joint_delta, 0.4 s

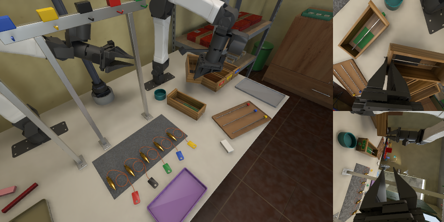R joints 93 -10 128 -5 136 91, 132 130 998, 69 67 -27, 0 37 93, 24. L joints -24 4 103 81 86 24, 270 362 899, -10 -12 -99, -75 67 0, 7. Camera 650 -97 1301, -54 41 -74, 62 78 -2

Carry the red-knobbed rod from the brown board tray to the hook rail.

R500500500500500500499 L542463526494534306493
